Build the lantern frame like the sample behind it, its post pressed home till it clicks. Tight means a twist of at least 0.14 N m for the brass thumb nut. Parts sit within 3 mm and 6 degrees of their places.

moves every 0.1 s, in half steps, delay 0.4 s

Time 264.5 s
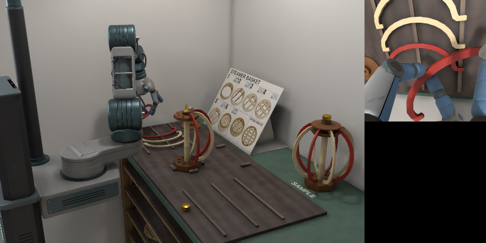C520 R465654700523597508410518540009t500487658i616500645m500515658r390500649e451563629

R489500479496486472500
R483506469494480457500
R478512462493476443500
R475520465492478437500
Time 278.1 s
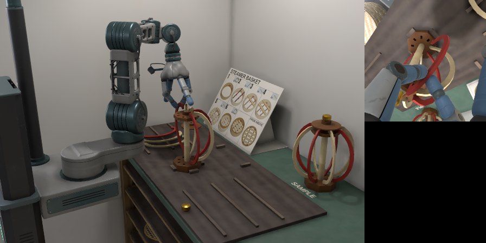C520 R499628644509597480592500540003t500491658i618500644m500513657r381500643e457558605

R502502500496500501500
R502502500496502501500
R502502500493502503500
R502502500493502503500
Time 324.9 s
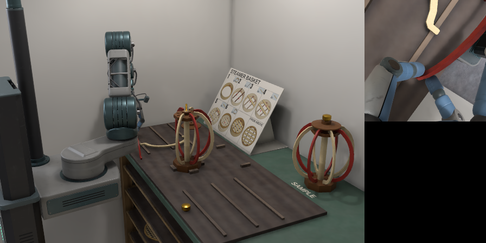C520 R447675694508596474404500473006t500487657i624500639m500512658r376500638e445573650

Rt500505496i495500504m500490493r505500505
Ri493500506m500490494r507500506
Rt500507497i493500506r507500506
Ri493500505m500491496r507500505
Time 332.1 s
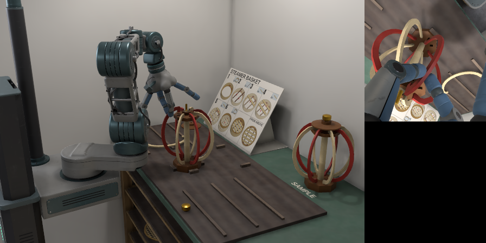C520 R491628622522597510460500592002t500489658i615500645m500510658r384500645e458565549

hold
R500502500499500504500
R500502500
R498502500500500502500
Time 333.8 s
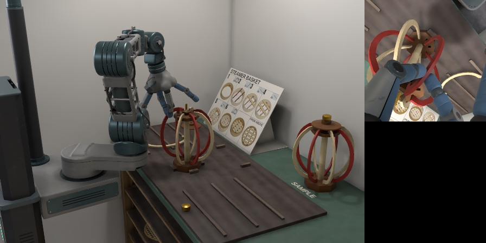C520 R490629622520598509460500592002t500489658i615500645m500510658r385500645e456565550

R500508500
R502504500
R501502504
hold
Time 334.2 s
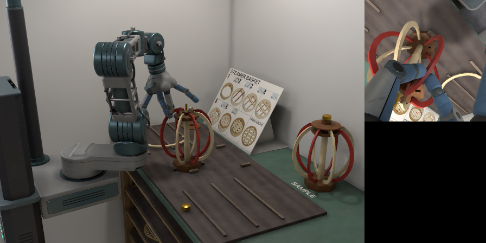C520 R490630621520598509460500592002t500489658i615500645m500510658r385500645e456565549

hold
hold
R500502498
R500508498
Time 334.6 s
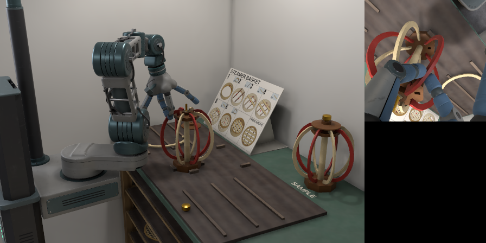C520 R490631622520598509460500592002t500489658i615500645m500510658r385500645e455565550

hold
hold
hold
R500504500
R500510500i501500500m500498499r499500500
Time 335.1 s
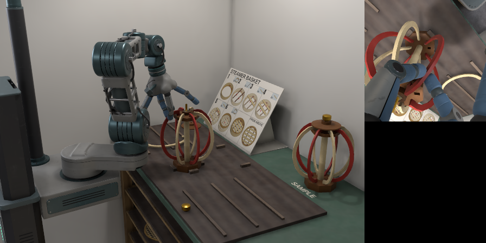C520 R490632622520598509460500592002t500489658i615500645m500510658r385500645e455565550

Rt500501500m500499500
Rt500499500i499500500m500501500r501500500
Rt500496500i500500499m500503500r501500500
Rt500494500i500500499m500505500
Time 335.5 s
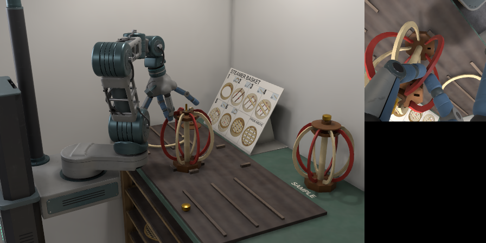C520 R490633622520598509460500592002t500489658i615500645m500510658r385500645e455565550

Rt500489499i504500497m500512499r495500497
Ri505500496m500510499r494500496
Rt500495499i507500495m500506499r493500495
Rt500499500r495500496
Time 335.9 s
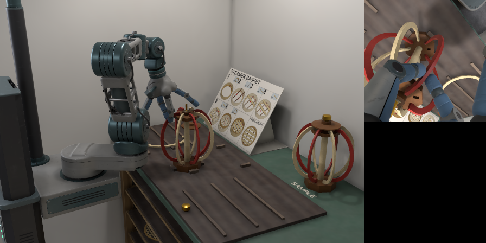C520 R490633622520598509460500592007t500486658i615500645m500513658r386500645e455565550

Ri504500497
R500498500500500502500r498500498
R500490500496500507500
R502476500493500513500r499500499
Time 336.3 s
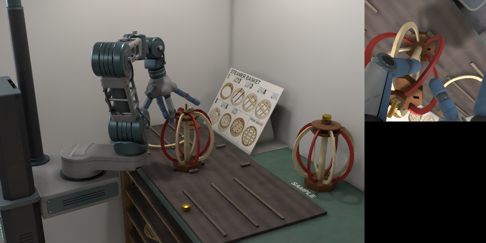C520 R490633622520598509460500592026t500477657i620500641m500522657r380500642e455565550

R503458503492500517500
R503448503494500515500
R502456500496500509500
R501470502497500505500
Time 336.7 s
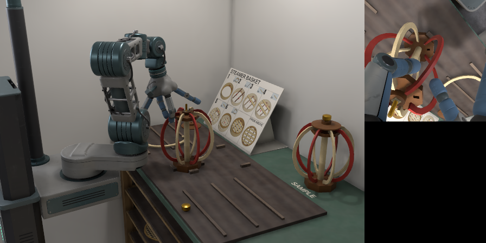C520 R490632622518598508460500592026t500477658i624500638m500522657r377500639e454564551

R502478519
R503482540500498502500
R504496571499496504500
R506514596497496505500
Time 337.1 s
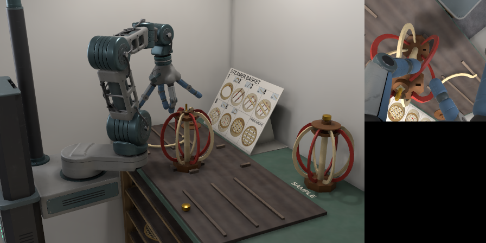C520 R491622622507600503460500592026t500477658i624500638m500522657r376500638e453562558

R508530615497496505500
R508540623497494503500
R507556619499494504500
R505572610501494504500
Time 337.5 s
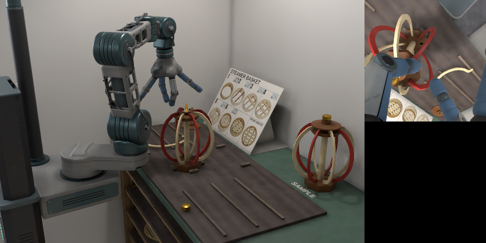C520 R491620633504600502459500591026t500477658i624500638m500522657r376500638e456559571

R505592592501494502500
R505606577
R503614566502496499500
R502614554502496499500
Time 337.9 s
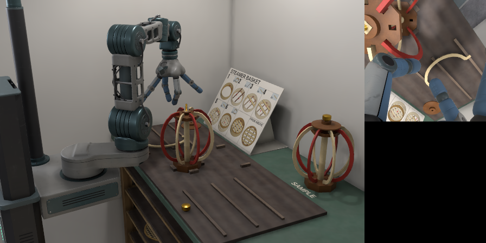C520 R493630658501600499455501589026t500477658i624500638m500522657r376500638e464559596

R502606537
R501590523
R500566508
R500542502
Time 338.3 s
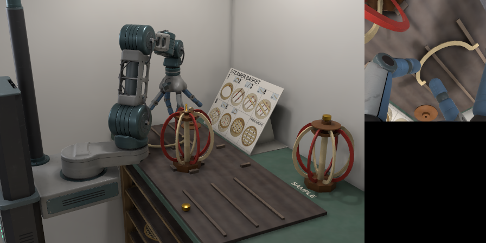C520 R494649672500600499452501588026t500477658i624500638m500522657r376500638e468562610

R500520498
hold
hold
R500500500
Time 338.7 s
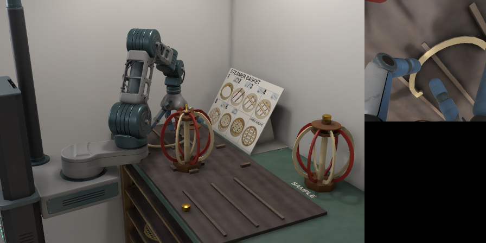C520 R495669678500600499451501587026t500477658i624500638m500522657r376500638e471567621

R500502500
R500512498
R503526497
R503538497
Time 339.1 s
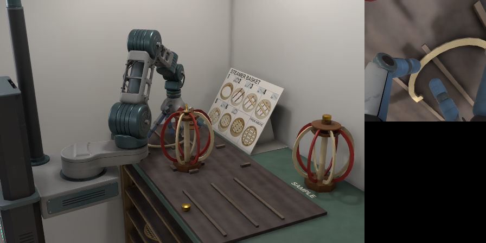C520 R495671678500600500451500587026t500477658i624500638m500522657r376500638e472567622

R502542499
R500538498
R500530498
hold
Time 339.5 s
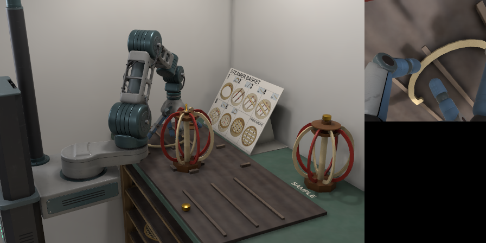C520 R495674678500600500451500587026t500477658i624500638m500522657r376500638e472568623

R500504500
hold
Rt500505500m500496500
hold
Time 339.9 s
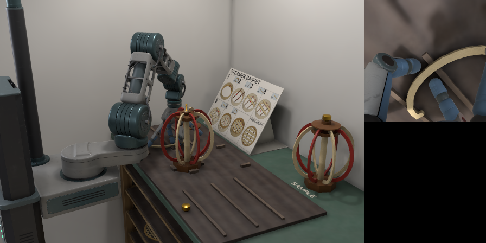C520 R495682677500600500451500587026t500477658i624500638m500522657r376500638e474571626

Rt500505500m500495500
Rt500505500m500495500
Rt500505500m500495500
Rt500505500m500495500
Rt500502500m500499500
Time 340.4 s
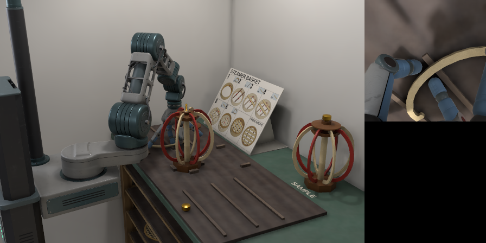C520 R495682677500600500451500587018t500482658i624500638m500519657r376500638e474571626

Rt500503498i499500501m500495497r501500501
Rt500503497i496500503m500494496r504500503
Rt500505498i495500505m500493497r505500505
Ri494500505r506500505
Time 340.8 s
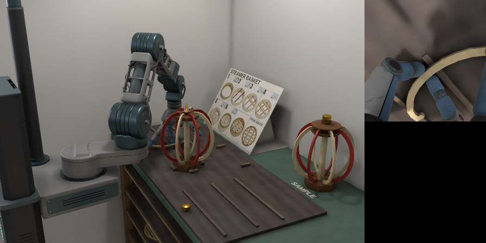C520 R495682677500600500451500587010t500486658i624500638m500515658r376500638e474571626

Ri493500505r507500505
Ri495500504r505500504
R500494500i495500504r505500504
R500480500i494500504r505500504
R500462500i497500502r502500502
